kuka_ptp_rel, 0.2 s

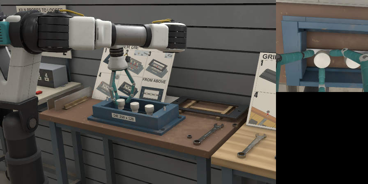R joints 79 44 -91 122 78 -87 -158, 490 -112 923, 0 0 -100, -55 -83 1, 42, tips 0 -28 200, 23 14 199, -24 14 200. Torso joints 411. Base. Camera -872 -963 1467, 83 47 -30, 47 -88 -6

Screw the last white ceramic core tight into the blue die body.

PTP_REL {A1 -0.08, A2 0.03, A3 0.09, A4 0.02, A5 0.05, A6 -0.13, A7 1.39}
GRIP(32.6)
SET_thumb({thumb_x 0.0, thumb_y 5.1, thumb_z 0.0})
SET_index({index_x -4.3, index_y -2.1, index_z -0.1})
SET_middle({middle_x 5.2, middle_y -2.0, middle_z 0.0})
